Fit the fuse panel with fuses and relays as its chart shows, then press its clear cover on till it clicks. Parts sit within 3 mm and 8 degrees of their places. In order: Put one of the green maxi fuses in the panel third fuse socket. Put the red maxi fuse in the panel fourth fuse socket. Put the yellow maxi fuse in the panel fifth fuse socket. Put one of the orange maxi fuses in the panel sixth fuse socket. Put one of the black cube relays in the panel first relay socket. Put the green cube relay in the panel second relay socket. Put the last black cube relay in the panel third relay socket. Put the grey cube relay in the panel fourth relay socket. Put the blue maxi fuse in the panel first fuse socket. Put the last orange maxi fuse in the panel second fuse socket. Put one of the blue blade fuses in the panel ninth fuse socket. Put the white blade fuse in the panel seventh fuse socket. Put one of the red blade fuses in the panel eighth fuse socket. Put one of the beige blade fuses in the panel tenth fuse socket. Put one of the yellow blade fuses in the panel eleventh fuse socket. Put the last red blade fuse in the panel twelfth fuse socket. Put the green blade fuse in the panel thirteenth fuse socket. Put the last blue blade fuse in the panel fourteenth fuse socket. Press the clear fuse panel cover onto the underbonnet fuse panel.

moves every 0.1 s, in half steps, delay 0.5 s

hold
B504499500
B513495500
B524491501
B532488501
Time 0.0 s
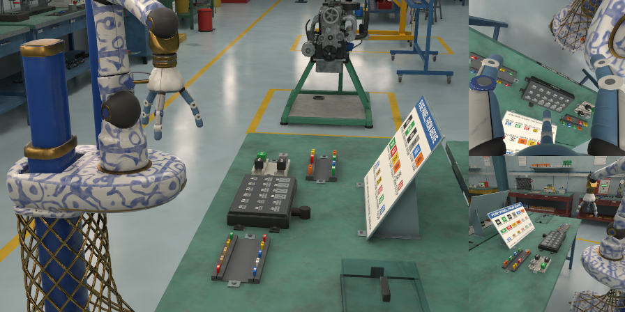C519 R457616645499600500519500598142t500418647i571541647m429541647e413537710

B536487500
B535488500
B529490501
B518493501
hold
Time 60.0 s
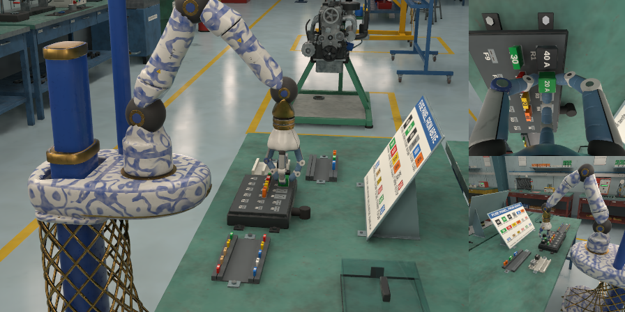C519 R532665680500600501576500435024t500479645i519512644m486509643e474546684

R502456529m499501500
R501468558t500498501i501500501m495503502
R504484583t500497501i502501501m493504502
R506496594t500497501i503501501m494504502
R505502597t500498501i502501501m496502501
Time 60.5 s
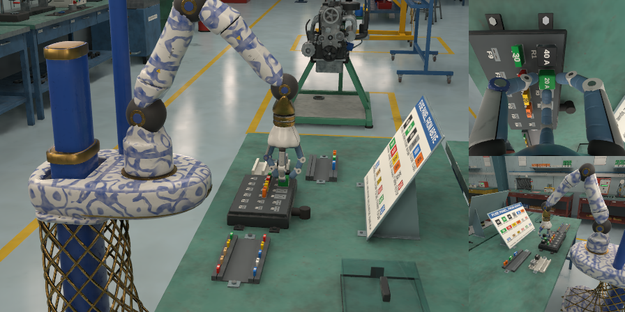C519 R532661681500600500576500435029t500476645i521513645m484509644e471544686

R503508597t500498501i502501501
R505510595m498501501
R506512594e527512518
R504514591
R503518579
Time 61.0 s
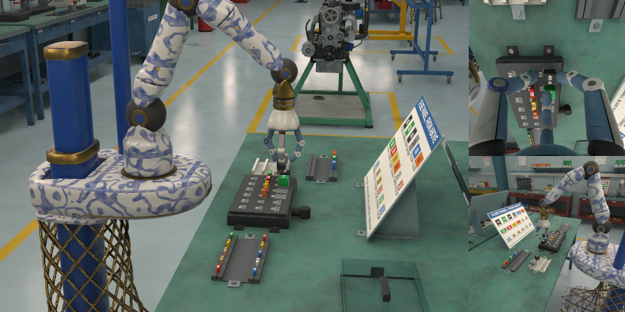C519 R533655699500600500576500435037t500473646i523513646m478513646e470543692

R503518560
R502518535
R500520516
R499514506
R500510502
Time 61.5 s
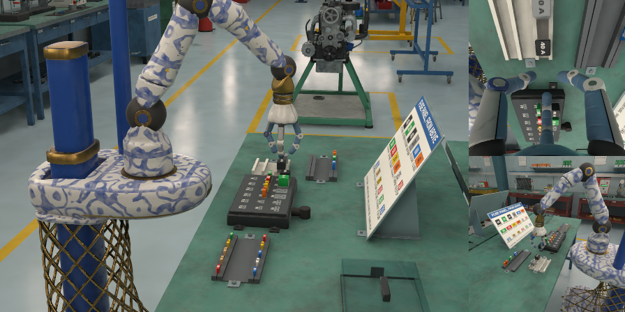C519 R535659724500600499576500435041t500472647i524514646m475514647e477547699

hold
hold
hold
R498500500
hold
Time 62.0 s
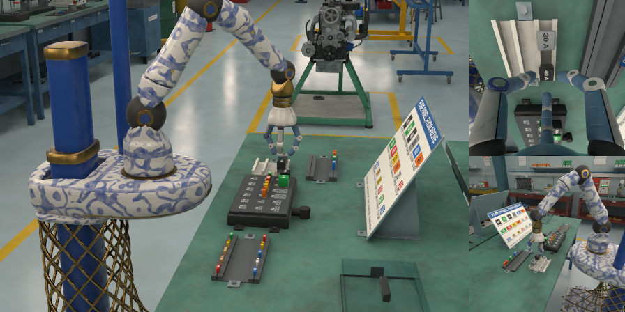C519 R535663731500600500576500435041t500472647i524514646m475514647e480549701

hold
R500512500
R500524502
R500528502
R500524502
R500516500
R500508500
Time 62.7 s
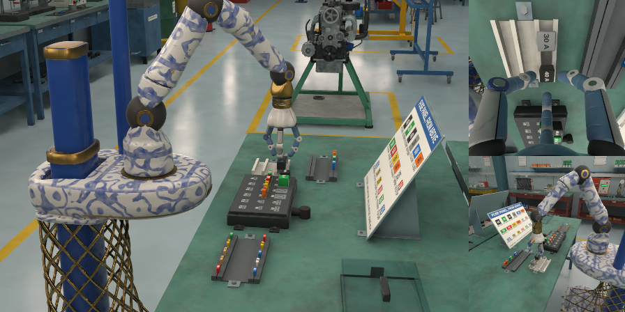C519 R535664731500600500576500435041t500472647i524514646m475514647e481549701

hold
hold
Rt500502500i499499500m502499500
Rt500504499i496498499m505497499
Rt500502500i498499500m502499500
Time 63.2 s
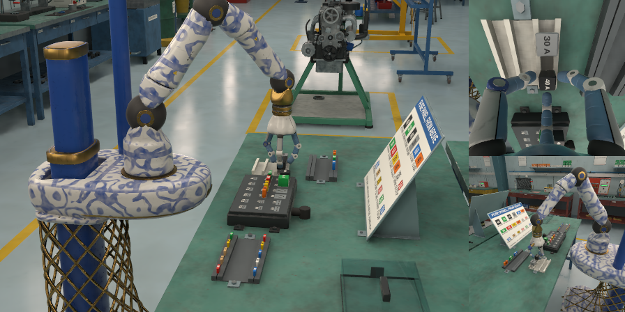C519 R535670732500600500576500435041t500472647i524514646m475514647e484551702

Rt500506500i495497500m506497500
Rt500510500i492495500m504498500
Rt500505500i495497500m504497500
Rt500499500i502500500m504497500
Rt500501499i499498499m502499500
Rt500508497i492494496m505498497
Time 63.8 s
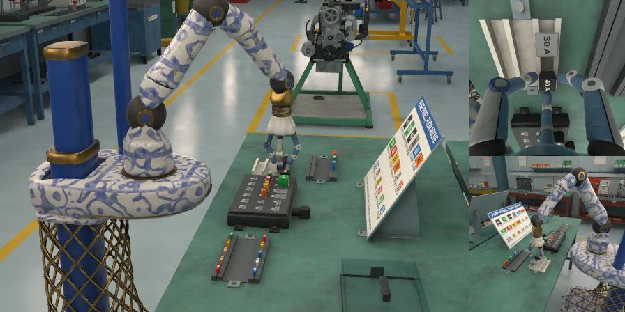C519 R535670732500600500576500435035t500475646i522513646m478513647e484551702

Rt500512496i487492495m508496496
R500498500i487492495m508495496
R500492500
R500484498i489491495m508495496
R500470490
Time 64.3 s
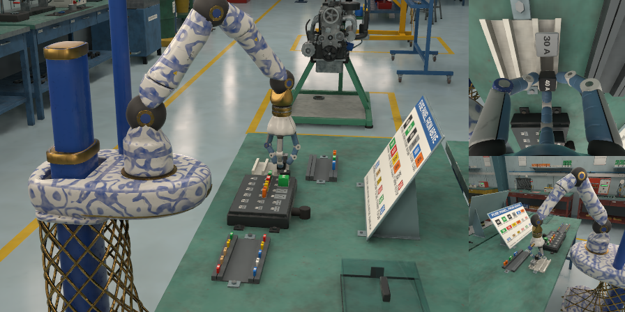C519 R535670732500600500576500435028t500478647i521513647m483510647e484551702

R499456475
R495454448
R494456425t500510496i489490494m509495496
R494460408
R494464400t500511495i487489493m510495495
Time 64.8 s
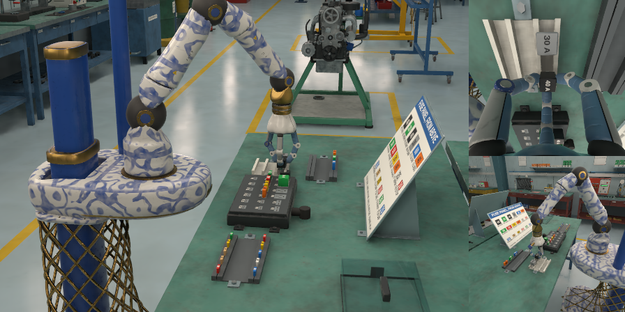C519 R535667731500600500576500435026t500479647i519513647m483509646e482550702

R494470396t500512495i486488493m511494495
R493472396t500513494i485488492m512494494
R493474394i485487492
R493480394t500513495i486488492
R493490394
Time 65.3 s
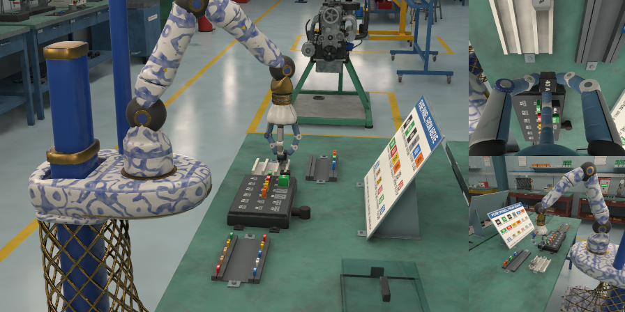C519 R533655711501600500576500435026t500479647i519513647m484509646e471544694

R494502400
R495522423
R497540450t500511495i487488493m510494495
R499540477t500513494i486487492m511494494
R499530494
